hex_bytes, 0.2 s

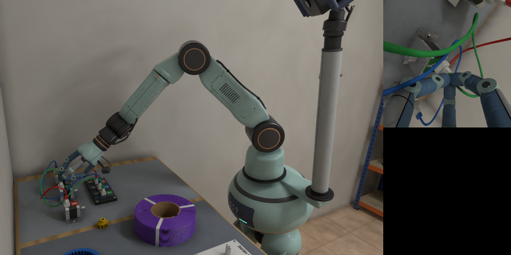R -397 472 887, -65 68 -34, -56 -73 -38, 3, tips 0 -3 144, 6 9 146, -10 10 148. Base. Camera 552, 2 29 96, 100 -6 0

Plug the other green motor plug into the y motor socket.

800800800800800800FFF800800800800800800800800800800800800
